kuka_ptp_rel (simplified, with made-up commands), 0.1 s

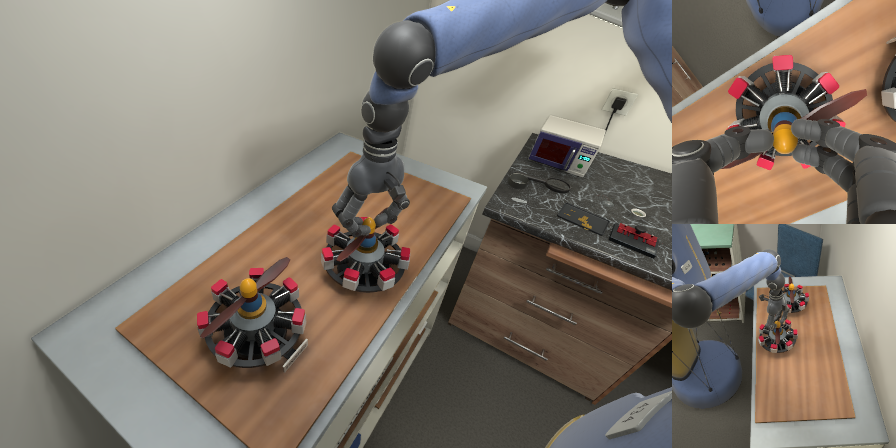R joints 121 40 -116 124 -73 16 101, 627 -190 145, 0 0 -100, 34 94 0, 19, tips 0 -22 158, 15 17 160, -15 20 161. Torso joints 638. Base. Camera 249 267 672, 54 -51 -66, -66 -75 4

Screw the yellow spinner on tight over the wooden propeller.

PTP_REL {A1 0.06, A2 0.03, A3 -0.12, A4 0.09, A5 0.15, A6 -0.07, A7 9.67}
GRIP(3.7)
